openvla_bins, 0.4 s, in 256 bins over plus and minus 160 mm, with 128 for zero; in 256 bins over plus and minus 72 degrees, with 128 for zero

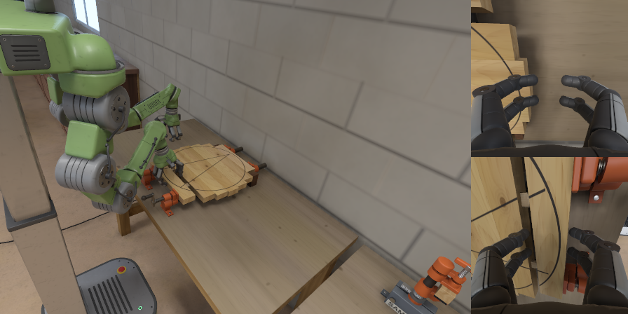R -290 89 1171, 9 75 66, -77 47 -44, 62, tips 18 -39 146, 18 39 146, -18 39 146, -18 -40 146. L -343 -98 1399, -13 84 52, -63 -47 61, 32, tips 18 24 131, 18 -24 130, -18 -24 131, -18 24 131. Base. Camera 807, 13 -85 -52

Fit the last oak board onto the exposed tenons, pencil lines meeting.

133 126 133 129 129 127 127 128 128 128 128 128 128 128 128 128 128 128 128 128 128 128 128 128 128 65 128 128 128 128 128 128 128 128 128 128 128 128 128 128 128
